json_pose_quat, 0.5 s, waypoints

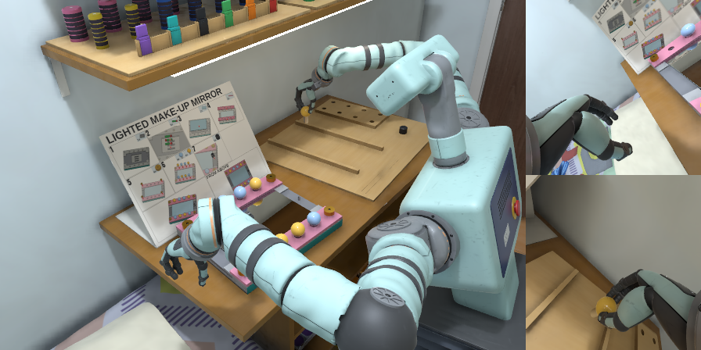R 619 -321 128, 0 0 -100, 97 -25 1, 24, tips 12 21 104, 18 57 105, 3 58 105. L 467 426 137, -1 0 -100, -100 -8 1, 42, tips 12 -12 104, 18 -66 105, 3 -67 105. Base. Camera 10 830 754, 47 -68 -56, -84 -54 -5
{"right": {"position": [0.619, -0.321, 0.128], "rotation": [0.003, 0.791, 0.612, 0.000], "gripper": 0.024, "thumb": [0.012, 0.021, 0.104], "index": [0.018, 0.057, 0.105], "middle": [0.003, 0.058, 0.105]}, "left": {"position": [0.467, 0.426, 0.137], "rotation": [0.003, 0.735, -0.678, 0.000], "gripper": 0.042, "thumb": [0.012, -0.012, 0.104], "index": [0.018, -0.066, 0.105], "middle": [0.003, -0.067, 0.105]}, "base": [0.000, 0.000, 0.000]}

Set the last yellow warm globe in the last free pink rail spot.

{"right": {"position": [0.607, -0.140, 0.136], "rotation": [-0.002, 0.720, 0.694, 0.001], "gripper": 0.009, "thumb": [0.014, 0.034, 0.101], "index": [0.018, 0.048, 0.102], "middle": [0.003, 0.055, 0.104]}, "left": {"gripper": 0.041, "thumb": [0.012, -0.013, 0.105]}}
